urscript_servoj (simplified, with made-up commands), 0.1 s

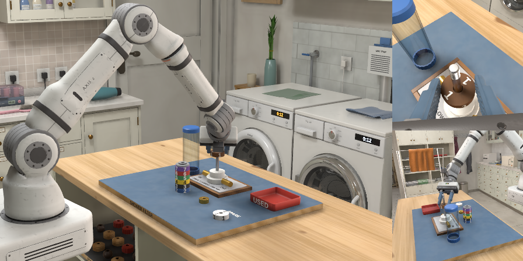R joints 13 38 104 82 42 53, 698 -2 141, 53 55 -65, 72 -70 -1, 43. Torso joints 575. Camera -637 -1317 683, 66 70 -25, 73 -69 1
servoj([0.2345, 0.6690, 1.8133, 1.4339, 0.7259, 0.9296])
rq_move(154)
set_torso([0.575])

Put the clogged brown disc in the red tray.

servoj([0.2399, 0.5682, 1.7984, 1.3157, 0.7568, 1.0885])
rq_move(178)
